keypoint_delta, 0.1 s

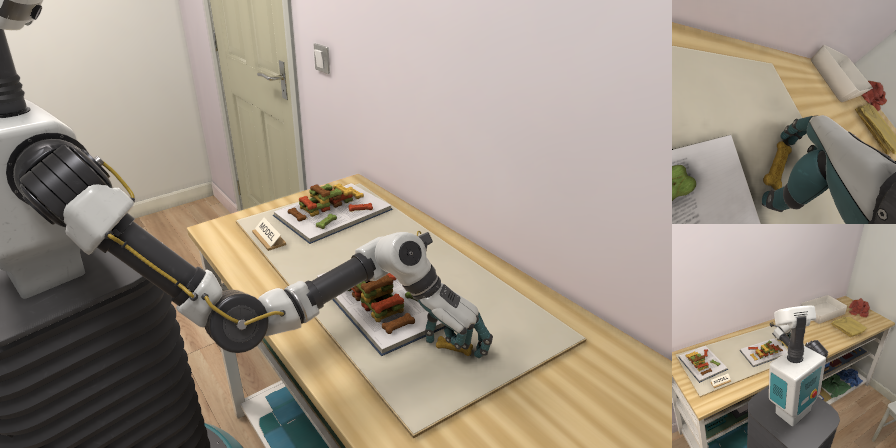R 196 712 738, 1 100 0, 92 -1 -39, 79, tips 15 0 124, 24 94 125, 6 93 125, -10 40 66, -21 39 59. Base. Camera 734, -2 51 86, 100 5 0

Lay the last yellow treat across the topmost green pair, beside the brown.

R499503500504500499496500502t500501500i500500500m500500500r500500500l500500500 B500500500
